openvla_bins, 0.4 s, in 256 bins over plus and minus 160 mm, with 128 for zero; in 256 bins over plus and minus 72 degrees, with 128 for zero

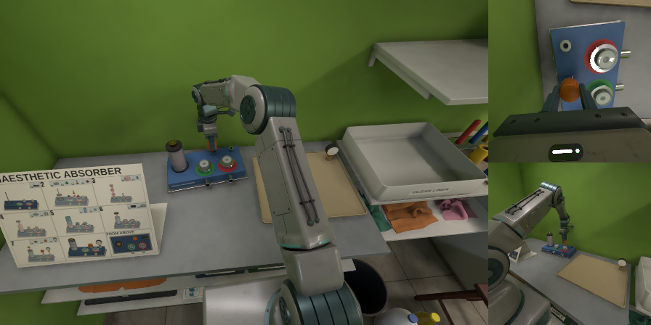R -131 -76 910, -1 69 73, 23 71 -67, 37. Base. Camera 723, 0 -68 -73

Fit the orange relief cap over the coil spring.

128 134 134 128 128 128 62 128 128 128
